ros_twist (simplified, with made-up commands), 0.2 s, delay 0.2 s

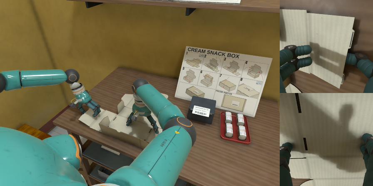R 540 -59 16, -1 0 -100, 0 100 0, 126, tips 0 -75 146, 12 74 147, -12 74 147. L 511 225 15, -2 -28 -96, 2 96 -28, 48, tips 0 33 129, 12 -32 130, -12 -32 130. Base. Camera -14 -330 676, 72 36 -59, 42 -91 -4

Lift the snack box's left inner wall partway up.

right_twist: {linear: {x: 0.000, y: 0.000, z: 0.000}, angular: {x: 0.00, y: 0.00, z: 0.00}}
right_gripper: {position: 0.117}
right_thumb: {thumb_x: 0.000, thumb_y: 0.000, thumb_z: 0.000}
right_index: {index_x: 0.000, index_y: 0.000, index_z: 0.000}
right_middle: {middle_x: 0.000, middle_y: 0.000, middle_z: 0.000}
left_twist: {linear: {x: -0.002, y: -0.035, z: 0.043}, angular: {x: 0.00, y: 0.00, z: 0.00}}
left_gripper: {position: 0.047}
left_thumb: {thumb_x: 0.000, thumb_y: 0.000, thumb_z: 0.000}
left_index: {index_x: 0.000, index_y: 0.000, index_z: 0.000}
left_middle: {middle_x: 0.000, middle_y: 0.000, middle_z: 0.000}
cmd_vel: {linear: {x: 0.000, y: 0.000}, angular: {z: 0.00}}
